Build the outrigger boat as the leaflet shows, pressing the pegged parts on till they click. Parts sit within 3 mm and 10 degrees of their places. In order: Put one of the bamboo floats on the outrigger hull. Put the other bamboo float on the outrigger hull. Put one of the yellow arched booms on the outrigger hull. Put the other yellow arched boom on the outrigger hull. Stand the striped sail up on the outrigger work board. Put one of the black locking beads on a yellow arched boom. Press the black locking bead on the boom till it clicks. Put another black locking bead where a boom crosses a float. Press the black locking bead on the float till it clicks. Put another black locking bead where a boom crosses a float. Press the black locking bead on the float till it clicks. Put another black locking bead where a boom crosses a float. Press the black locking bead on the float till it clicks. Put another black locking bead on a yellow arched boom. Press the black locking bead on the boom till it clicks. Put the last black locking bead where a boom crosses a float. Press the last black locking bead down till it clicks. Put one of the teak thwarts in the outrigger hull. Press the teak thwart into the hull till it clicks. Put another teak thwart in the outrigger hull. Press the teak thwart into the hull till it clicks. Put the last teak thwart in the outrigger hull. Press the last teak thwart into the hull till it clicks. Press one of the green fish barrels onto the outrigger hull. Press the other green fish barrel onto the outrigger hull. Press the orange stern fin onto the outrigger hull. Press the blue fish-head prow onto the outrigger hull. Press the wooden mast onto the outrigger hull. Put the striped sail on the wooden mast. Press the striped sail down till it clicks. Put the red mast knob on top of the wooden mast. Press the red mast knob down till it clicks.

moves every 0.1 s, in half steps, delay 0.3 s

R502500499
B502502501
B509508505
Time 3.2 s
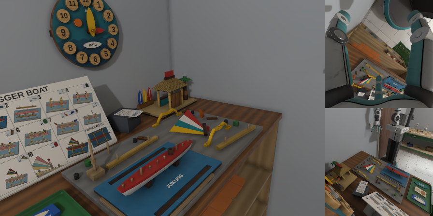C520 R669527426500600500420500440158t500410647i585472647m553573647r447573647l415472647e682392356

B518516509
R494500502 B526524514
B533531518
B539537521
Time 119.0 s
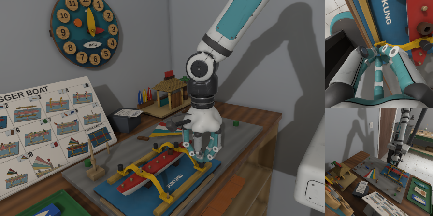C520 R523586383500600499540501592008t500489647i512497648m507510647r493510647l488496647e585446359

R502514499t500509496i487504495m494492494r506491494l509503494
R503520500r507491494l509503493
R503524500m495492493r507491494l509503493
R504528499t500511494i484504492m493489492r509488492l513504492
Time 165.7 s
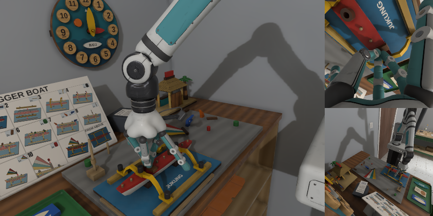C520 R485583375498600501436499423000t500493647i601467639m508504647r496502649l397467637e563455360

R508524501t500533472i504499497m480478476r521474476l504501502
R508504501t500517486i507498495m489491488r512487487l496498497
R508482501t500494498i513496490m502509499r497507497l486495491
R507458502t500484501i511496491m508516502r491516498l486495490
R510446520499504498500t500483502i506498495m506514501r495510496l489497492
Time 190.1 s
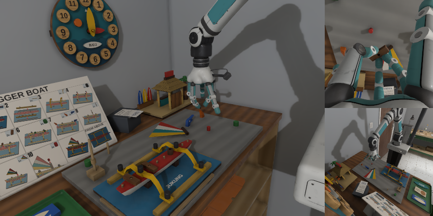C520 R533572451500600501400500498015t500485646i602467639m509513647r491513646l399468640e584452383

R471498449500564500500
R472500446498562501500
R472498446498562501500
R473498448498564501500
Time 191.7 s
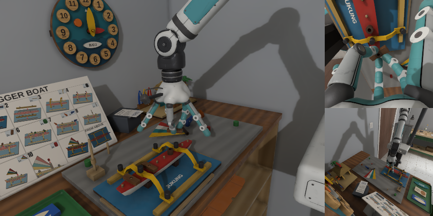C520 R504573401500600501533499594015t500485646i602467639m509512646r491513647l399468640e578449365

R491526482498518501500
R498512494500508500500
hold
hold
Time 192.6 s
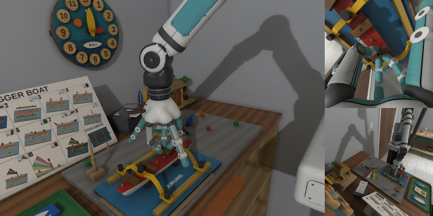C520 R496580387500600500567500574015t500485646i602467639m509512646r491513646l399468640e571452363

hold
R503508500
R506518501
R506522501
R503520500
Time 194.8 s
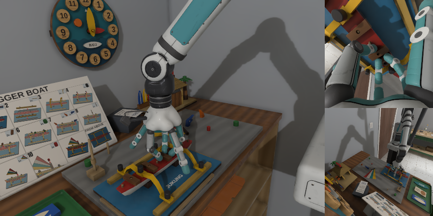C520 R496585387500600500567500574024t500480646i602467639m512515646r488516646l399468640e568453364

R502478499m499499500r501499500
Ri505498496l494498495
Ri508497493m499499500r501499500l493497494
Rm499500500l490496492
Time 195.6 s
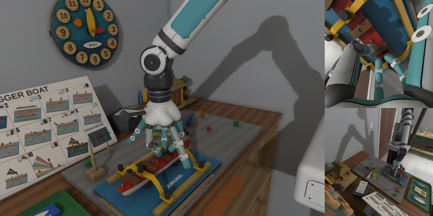C520 R496581387500600500567500574025t500479647i606466636m513516647r488516647l393465634e570452363

Rt500505500m497496500r503496500
Rt500505500m497496500r503496500
Rt500505500m497495500r504496500
Rt500505500m496495500r504495500
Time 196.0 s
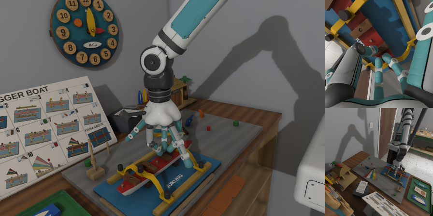C520 R496581387500600500567500574016t500484647i612463630m509513647r490513647l387463629e570452363

Rt500505500m496495501r504495500
Rt500505500m495494501r505494501
Rt500505497m494494497r506494497l500500501
R502506499t500516489i498501502m487485489r512486488l504501504
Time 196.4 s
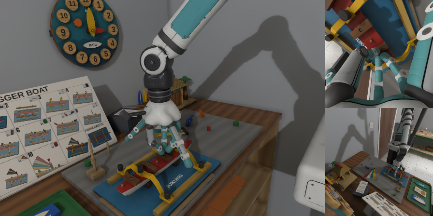C520 R496581387500600500567500574005t500490647i612463630m507508648r493509648l387463629e570452363

R502514499t500521485i493503506m484481486r516482485l506502505
R503520500t500514492i493503506m488487492r511488492l507502506
R504524499t500506497i494502505m493493496r508494496l506502505
R504532499t500502499i494502505m496498498r505498498l506502505
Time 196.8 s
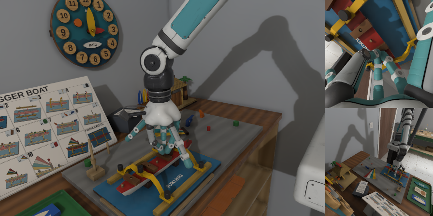C520 R496582386500600500567500574000t500494646i612463630m506504649r494505649l387463629e570452363

R502536499i494502505m496499498r505498498l506502505
R502538499t500503497i496501503l503501502
R503536498497500500500i502499499m496500499r504499498l499500499
Rt500503497i504499497m497500499r504499498l497499497
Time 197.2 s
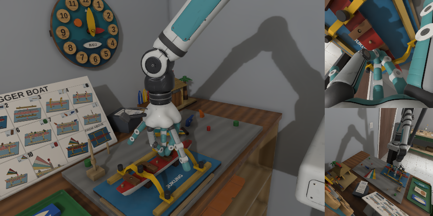C520 R496583387499600501567500574000t500493647i605466636m504502649r493503649l395466636e569453363

Ri505498496l494498496
R502532496t500503498r503499499l496499497
R502514496t500497499i503499497m501506501r499503500l496499497
R502492496t500486500i504499497m510517502r492513500l494498495
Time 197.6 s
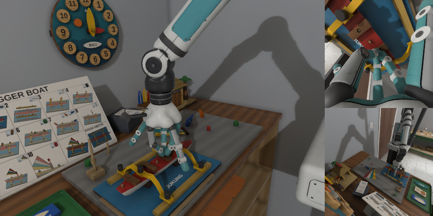C520 R496583387499600501567500574000t500491646i603467638m504502648r493502648l400468640e569453363

R498470501t500479500m513521499r486520501l493498494
R490452510498496501500t500482501i505498496m512519499r490517499l493498494
R470452530500490500500m507511498r495511499l495498495
R446462548500484500500t500497500i504499496m503505499
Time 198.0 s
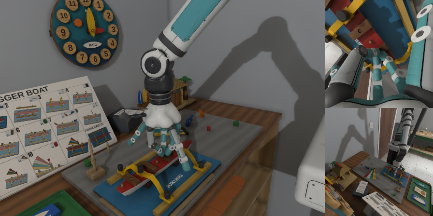C520 R496582386500600500567500574005t500488645i605466636m506506649r491505648l395466636e569453363

R430480560500478500500t500501500i504499496m501501499
R424494565500474500500t500501500r501501500
R420498563500472500500m500499500
R417498555501470502500t500501500
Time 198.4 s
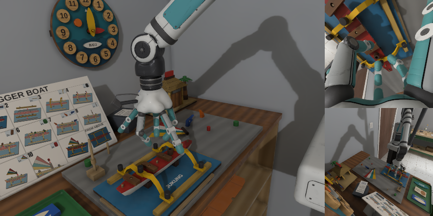C520 R489573392500600500561500579042t500470646i609464632m517523647r482521647l388464630e568453365

R411498535501470502500
R405498514501470502500m499499500r501500500
R400498498501470502500
R402498489500470503500
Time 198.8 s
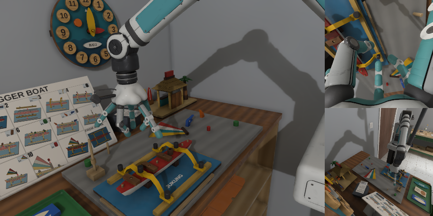C520 R470572406501600500543500590041t500471646i612464629m517523647r483522647l388463629e555464372

R409504486500474503500
R418508487501476502500
R433526488501478502500
R454554492500480503500
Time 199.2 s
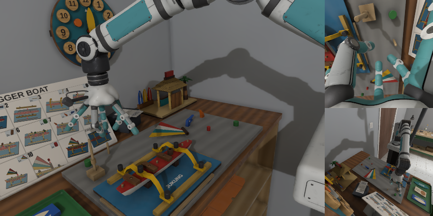C520 R449573407501600500521500598040t500472646i613463629m516522647r484522647l388463629e541480375

R475566496500486503500
R492556499501490502500
R500534500
hold
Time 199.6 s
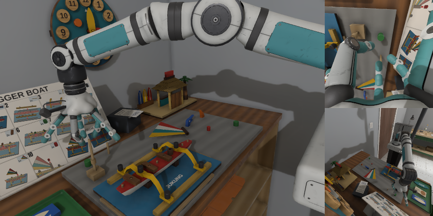C520 R433580404501600500504500600039t500472646i613463629m516522647r484522647l388463629e530499375

R503500500
hold
hold
R504516499
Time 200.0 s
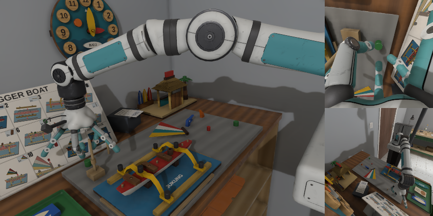C520 R432588404500600500500500600039t500472646i613463629m516522647r484522647l388463629e528505375

R504536499498500501500
R503542498
R503534500
R503518500
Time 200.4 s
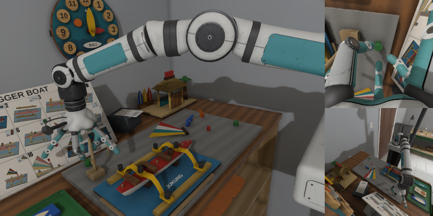C520 R432591404500600500500500600039t500472646i613463629m516522647r484522647l388463629e528505375

hold
hold
hold
hold
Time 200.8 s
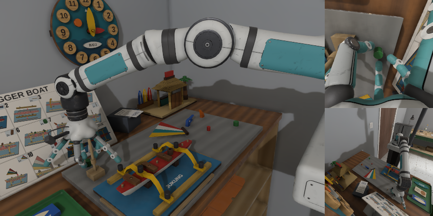C520 R432597404500600500500500600039t500472646i613463629m516522647r484522647l388463629e527509376

Rt500503500m498497500r502497500
Rt500504500m497496500r503496500
Rt500504500m497496500r503496500
Rt500504501m497496500r503496500
Rt500504501m497496500r503496500
Rt500505500m497496500r503496500
Rt500506500m496496500r503495500
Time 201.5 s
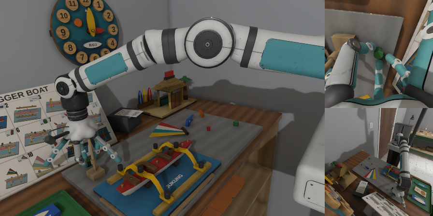C520 R432597404500600500500500600031t500476646i613463629m514519647r486519647l388463629e527509376

Rt500506500m496496500r503495500
Rt500505500m496495500r503495500
Rt500504498m498496498r503496498
Rt500512492i496501504m494491493r507491493l504501503
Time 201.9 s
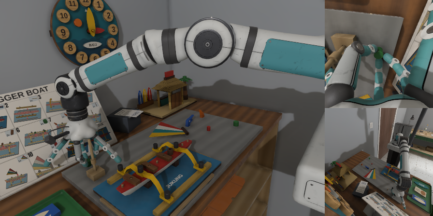C520 R432597404500600500500500600020t500482647i613463629m510514647r489515647l388463629e527509376

Rt500520487i494502505m489485488r511485488l506502505
R504492499t500522486i494502505m488485488r512484488l506502505
R504482499t500521487i494502505m489485489l506502505
R503464500i494502505l506502505
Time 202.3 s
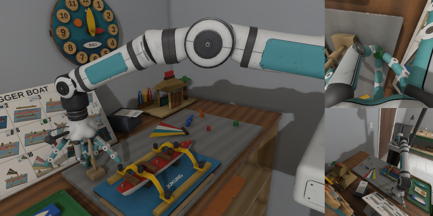C520 R432597404500600500500500600017t500483647i612464630m509513647r490513647l389464631e527509376

R503444500t500520487i494502505l506502504
R510424500i494502504l506502504
R520408500i494502504l506502504
R537404499i495502503l506502504
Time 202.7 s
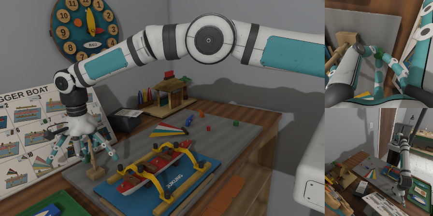C520 R432592404500600500500500600016t500484646i604466637m509512646r491513647l396466637e527507375

R559412498i494502503r511484488l507502504
R580432500l507502504
R593454500i495501503l507502503
R603474500i495502502
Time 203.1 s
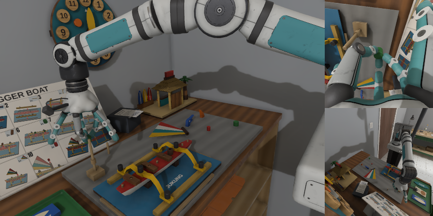C520 R437574404499600500500500600016t500484646i597469641m509512646r491513647l403468641e532493374

R607488499
R607496499
R607498499
R609500498
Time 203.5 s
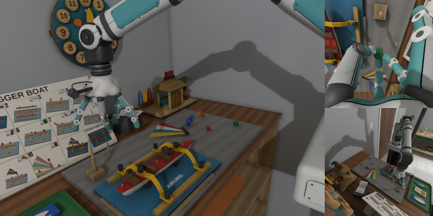C520 R458565404499600500500500600016t500484646i591471644m509512646r491513647l411471645e547471372

R607500499
R607502499
R607506499
R602516498
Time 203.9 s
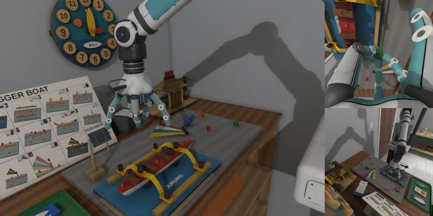C520 R481565403499600500500500600016t500484646i589471645m509512646r491513647l411471645e564457369

R593530500
R570540500
R540542500
R516532501
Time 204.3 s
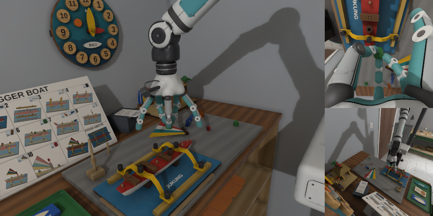C520 R503568403499600500500500600016t500484646i589471645m509512646r491513647l411471645e578449366

R506514501
hold
hold
R503506500
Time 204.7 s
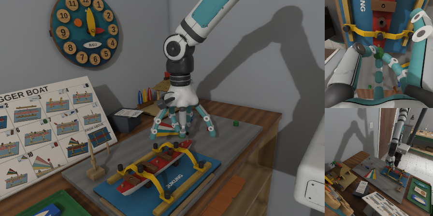C520 R511576403500600500500500600016t500484646i589471645m509512646r491513647l411471645e580448366

R503516500
R500520500502500499500
R500520500
R503518500
R503516500
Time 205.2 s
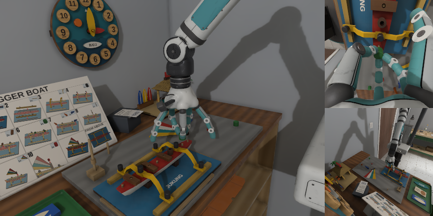C520 R511578403500600500500500600016t500484646i589471645m509512646r491513647l411471645e579449367

R503510500500500500500
hold
R503504500
hold
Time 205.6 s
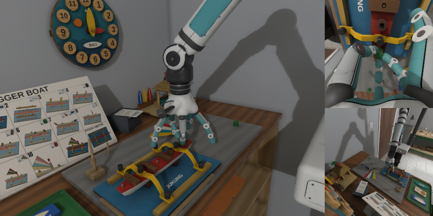C520 R510582403500600500500500600015t500484646i589471645m509512646r491513646l411471645e576450368

Rt500523484i501499500m487483486r513481485l499500500
Rt500531476m483476479r517474478
Rt500532474m482475477r518474476
R503508500i499500500m482475478
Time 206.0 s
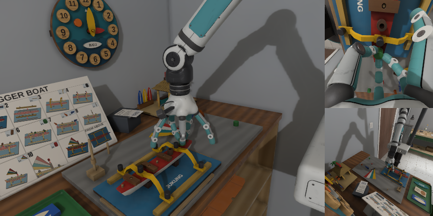C520 R510582403500600500500500600015t500484646i589471645m509512646r491513646l411471645e576450368

R503516500
R503522500
R503528500
R503530500
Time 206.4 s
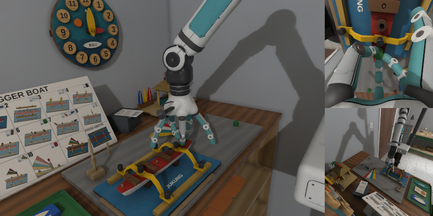C520 R510583403500600500500500600015t500485645i590471645m508512646r491513646l410471645e576451368

R504536499r519475478
R506532501
R506524501
hold
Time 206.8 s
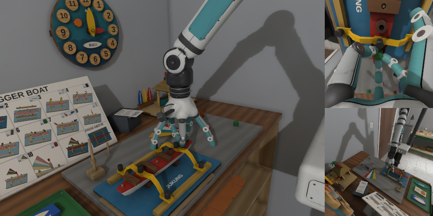C520 R510585403500600501500499600014t500484645i589471645m508512645r491512645l410471645e574451369

hold
R506528501
R506530501
hold
R506532501
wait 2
R506512501t500518489m491487491r510486491
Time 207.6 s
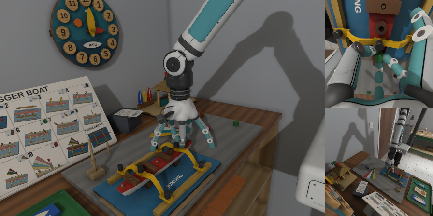C520 R510586403500600501500499600014t500485645i589471645m508511645r491513645l410471645e574452369

R506496501t500501500m500499500r500499500
R506494501t500499500m500501500r499500500
hold
Rt500500499m500500499r500500499
Rt500500499i502500499m500501499r500501499l498500499
Rt500496499i503499499m503505499r497504499l497499499
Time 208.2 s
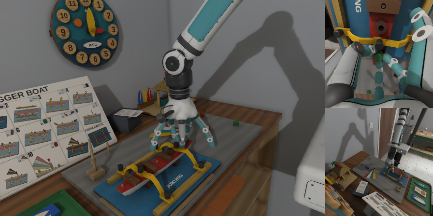C520 R510585403501600500500500600018t500482646i589471645m509512646r490514646l410471645e575451369

Rt500491500i511496494m507510500r494508500l488496494
Rt500490501i513496492m506509502r494507501l484495490
R503494500t500495501i515495490m504506502
R507476502t500496502i514496490l491497493
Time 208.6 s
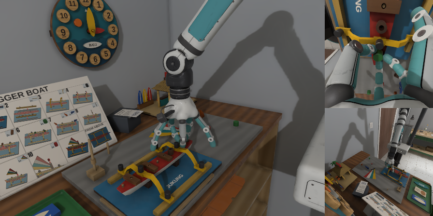C520 R510585403501600500500500600023t500479645i591470644m510515644r489516645l408470644e575451369

R513460510500502500500t500497502r497503502l492497493
R537456532500504500500t500500501r499501501
R558464554500508500500t500501500i503499497l496499496
R571480567500512500500r500499500
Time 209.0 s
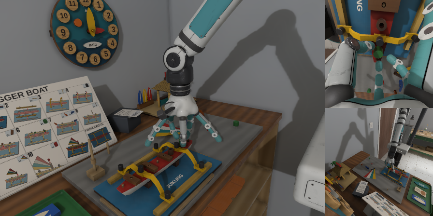C520 R511582404501600500500500600039t500472646i608465633m516522646r484522646l393465634e576450368

R577494572500512500500l498500499
R577500572500512500500m501500500
R577500572500514500500
R578500574500516500500
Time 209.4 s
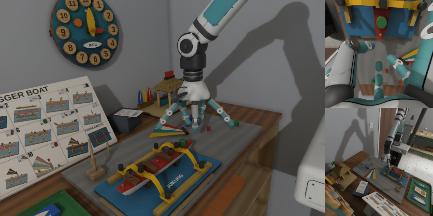C520 R523575416500600500507500600039t500472647i612464629m516522646r483523647l388464630e585447368

R578500574502516499500
R577500572502516499500
R577500572502516499500
R577500572502516499500
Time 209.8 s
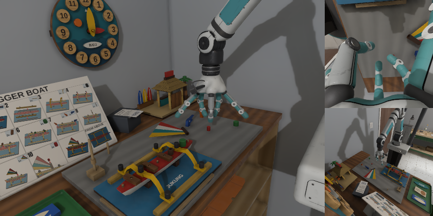C520 R540576432500600499518501598039t500472647i613464629m516522646r484522647l387464629e590447372

R577498572500514500500
R577500572500512500500
R576506571502512499500
R563530557502512499500
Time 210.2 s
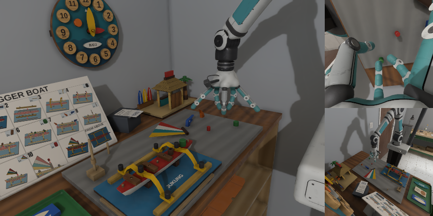C520 R557576448500600500530500596039t500472647i613464629m516522646r484522647l387464629e594448378

R547554542502510499500
R525556524502506499500
R508544507502504499500
R502524499
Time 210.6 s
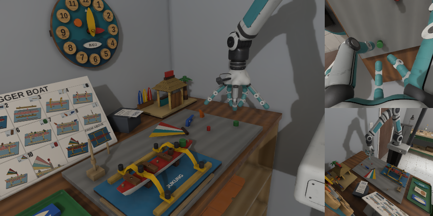C520 R572580462499600499538501592039t500472647i613464629m516522646r484522647l387464629e596451387

hold
hold
hold
hold
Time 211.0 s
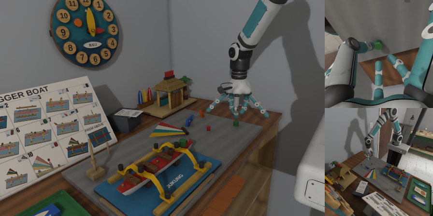C520 R574589464500600500540500591039t500472647i613464629m516522646r484522647l387464629e595455394

hold
R500500497
R499500496
hold
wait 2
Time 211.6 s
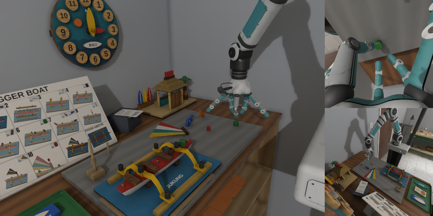C520 R574589464500600500540500591039t500472647i613464629m516522646r484522647l387464629e595455394

R502518499
R502536499
R502540499
R502532499
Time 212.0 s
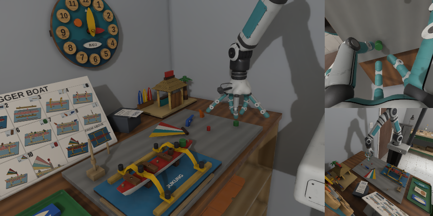C520 R573589464500600500540500591039t500472647i613464629m516522646r484522647l387464629e595455394

R502518499
hold
hold
hold
